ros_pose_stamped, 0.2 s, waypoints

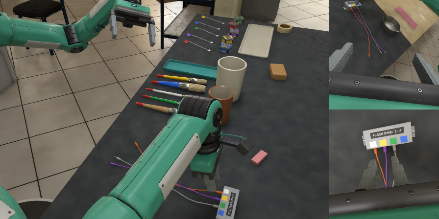R 669 -310 81, 21 -9 -97, -55 -83 -5, 27. L 554 104 276, -9 -90 -43, -94 -7 34, 110. Camera 441 -745 676, 19 76 -62, 97 -24 0
right_pose: {position: {x: 0.6689, y: -0.3104, z: 0.0813}, orientation: {x: 0.950, y: -0.290, z: 0.115, w: 0.011}}
right_gripper: {position: 0.0265}
left_pose: {position: {x: 0.5540, y: 0.1044, z: 0.2756}, orientation: {x: 0.676, y: -0.506, z: 0.276, w: 0.459}}
left_gripper: {position: 0.1100}

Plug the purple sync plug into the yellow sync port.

right_pose: {position: {x: 0.6583, y: -0.3048, z: 0.1088}, orientation: {x: 0.939, y: -0.288, z: 0.187, w: 0.007}}
right_gripper: {position: 0.0430}
left_pose: {position: {x: 0.5540, y: 0.1042, z: 0.2756}, orientation: {x: 0.676, y: -0.506, z: 0.277, w: 0.458}}
